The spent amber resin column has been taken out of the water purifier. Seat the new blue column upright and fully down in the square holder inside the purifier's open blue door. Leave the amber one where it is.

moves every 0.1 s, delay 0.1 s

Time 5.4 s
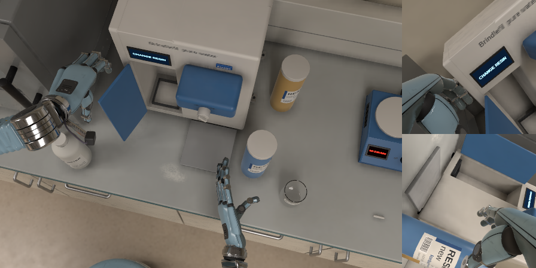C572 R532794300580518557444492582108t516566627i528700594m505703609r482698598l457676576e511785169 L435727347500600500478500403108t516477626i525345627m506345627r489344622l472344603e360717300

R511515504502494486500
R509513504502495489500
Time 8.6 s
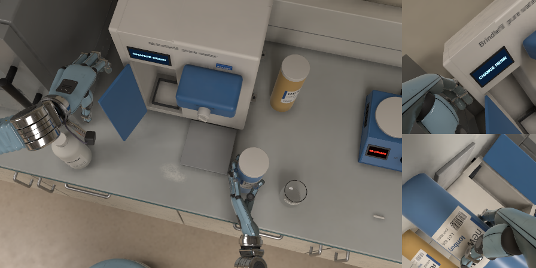C572 R540796309577500564436501577075t520588622i527682614m507678627r488679617l462671586e516784178 L435727348500600500478500403108t516477626i525345627m506345627r489344622l472344603e360717300

R467469505501497501500
R456479509501496500500
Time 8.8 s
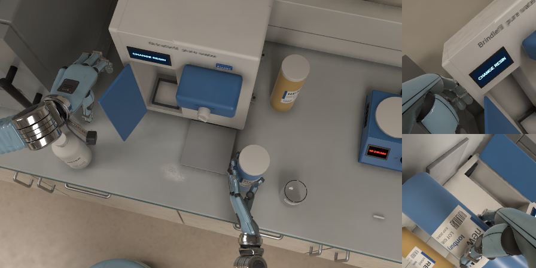C572 R535790309576501565435501576075t520588622i527682614m507678627r488678617l462671586e517780177 L435727347500600500477500403108t516477626i525345627m506345627r489344622l472344603e360717300

R452489512502495500500
R451495515502494501500
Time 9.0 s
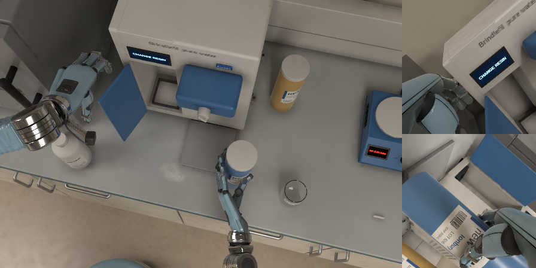C572 R524787312574500567433502574075t520588622i527682614m507678627r488679617l462671586e517783179 L435727347500600500478500403108t516477626i525345627m506345627r489344622l472344603e360717300

R451496517501494501500
R452496520501494501500
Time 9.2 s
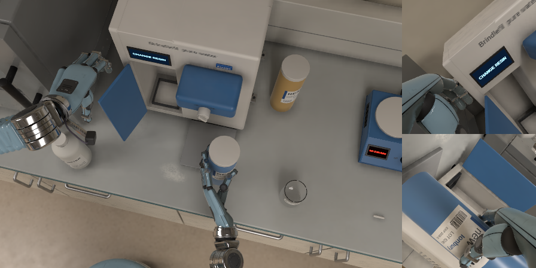C572 R514786315571500570430501571075t520588622i527682614m507678627r488679617l462671586e517786184 L435727347500600500478500403108t516477626i525345627m506345627r489344622l472344603e360717300

R454496524502494501500
R456496528502494501500
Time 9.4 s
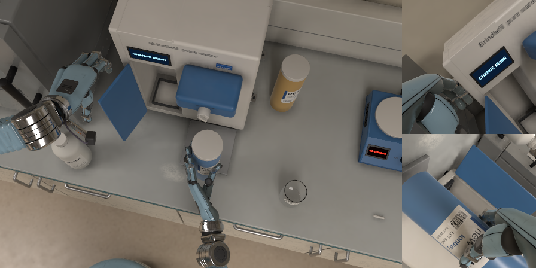C572 R503786320569500573427502569075t520588622i527682614m507678627r488679617l462671586e517790191 L435727347500600500478500403108t516477626i525345627m506345627r489344622l472344603e360717300

R458496530501493501500
R460495533501493502500
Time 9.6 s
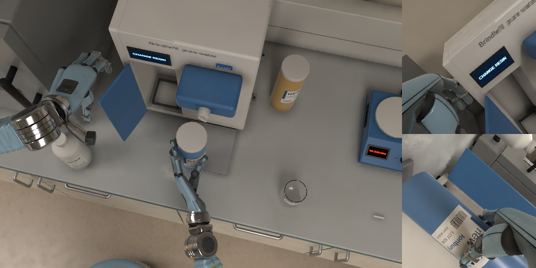C572 R494785327566500575425501566075t520588622i527682614m507678627r488679617l462671586e516793200 L435727347500600500478500403108t516477626i525345627m506345627r489344622l472344603e360717300

R463495535501494502500
R468494536501494501500e493508545
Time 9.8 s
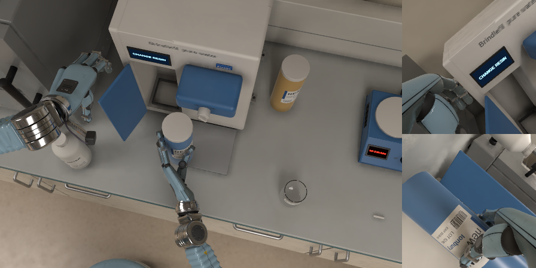C572 R485785334563500578422501563075t520588622i527682614m507678627r488679617l462671586e515795211 L435727347500600500478500403108t516477626i525345627m506345627r489344622l472344603e360717300

R473493533501495501500
R480493526501496501500
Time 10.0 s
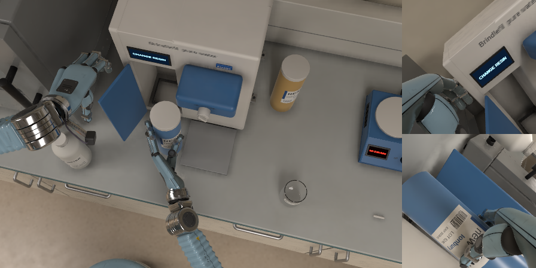C572 R478784342560500580420501560075t520588622i527682614m507678626r488679617l462671586e513796220 L435727348500600500478500403108t516477626i525345627m506345627r489344622l472344603e360717300

R487495517501496501500
R494496508
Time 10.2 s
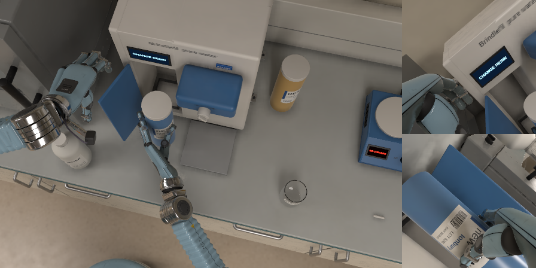C572 R474783348559500581419502559075t520588622i527682614m507678626r488679617l462671586e512795225 L435727348500600500478500403108t516477626i525345627m506345627r489344622l472344603e360717300

hold
hold
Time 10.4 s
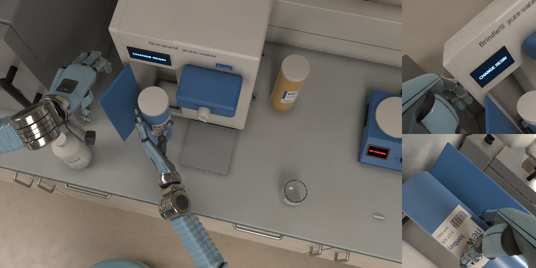C572 R473783349557500582418501557075t520588622i527682613m507678626r488679617l462671586e512795226 L435727348500600500478500403108t516477626i525345627m506345627r489344622l472344603e360717300

R499498499501500502500
hold
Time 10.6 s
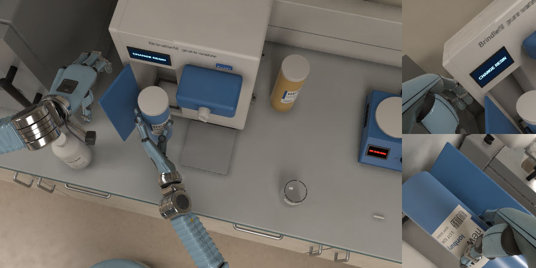C572 R473783349557500582418501557075t520588622i527682614m507678626r488679617l462671585e512795226 L435727347500600500477500403108t516477626i525345627m506345627r489344622l472344603e360717300

hold
R500497499
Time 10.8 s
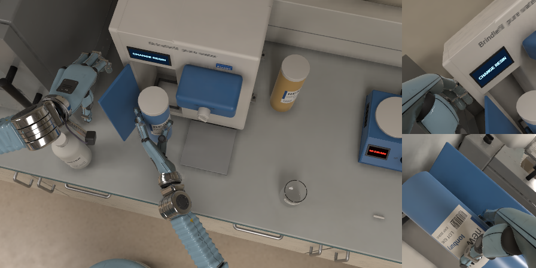C572 R473783349557500582418501557075t520588622i527682614m507678626r488679617l462671585e512795226 L435727347500600500477500403108t516477626i525345627m506345627r489344622l472344603e360717300

hold
R500497502
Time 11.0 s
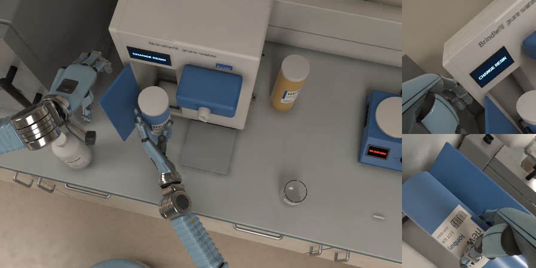C572 R473783349557500582418501557075t520588622i527682614m507678626r488679617l462671585e512795226 L435727347500600500478500403108t516477626i525345627m506345627r489344622l472344603e360717300

R500497507
R500497512501500500500
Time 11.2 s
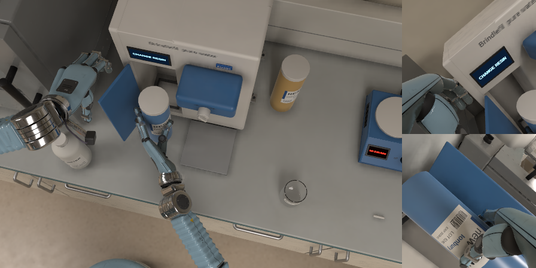C572 R473783350557500582418501557075t520588622i527682613m507678626r488679617l462671585e512795227 L435727347500600500478500403108t516477626i525345627m506345627r489344622l472344603e360717300

R501496516
R502495519501500499500
